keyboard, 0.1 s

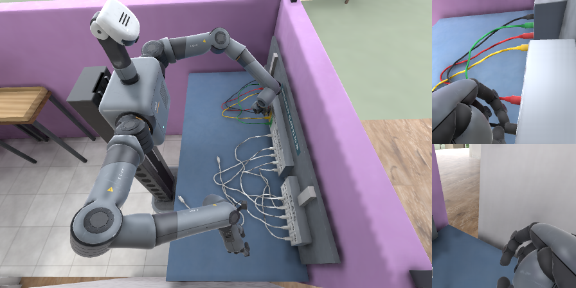R 75 839 89, 40 91 11, 10 7 -99, 6, tips 17 31 108, 25 62 109, 6 44 75, -13 40 66. L 250 912 783, 41 91 -8, 55 -31 -78, 0, tips 13 -43 106, 25 -57 111, 6 -45 64, -14 -43 57. Base. Camera 984, -3 85 53, 100 4 0

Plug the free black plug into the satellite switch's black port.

R> x1 L> a5 w1 B 0 0 -0.1
